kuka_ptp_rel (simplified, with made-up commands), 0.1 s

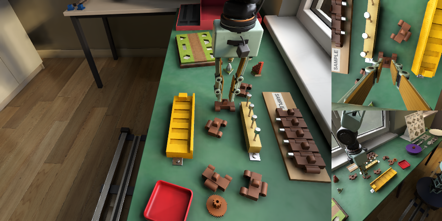R joints -14 60 85 0 35 -39, 896 217 58, 0 0 -100, -80 60 0, 27. Torso joints 250. Base. Camera 467 -161 527, 32 64 -70, 85 -52 -8

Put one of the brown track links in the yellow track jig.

PTP_REL {A1 0.06, A2 0.09, A3 0.18, A4 0.00, A5 -0.30, A6 -0.06}
